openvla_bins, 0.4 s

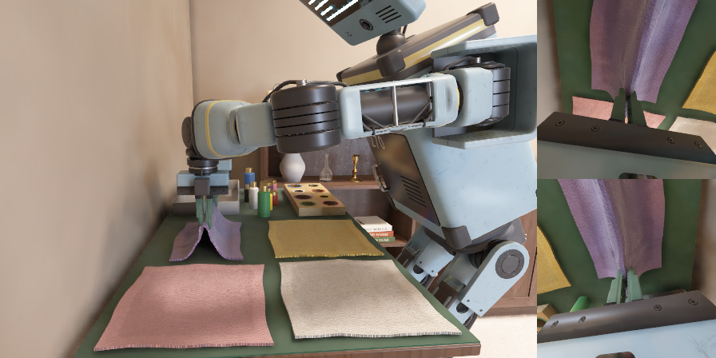R -158 65 949, 0 98 21, -100 1 -8, 6. L -146 102 779, -1 98 20, 100 -1 9, 6. Base. Camera 338, 0 -98 -21

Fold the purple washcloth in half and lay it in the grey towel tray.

128 98 122 128 128 128 17 128 97 121 128 128 128 17 128 128 128
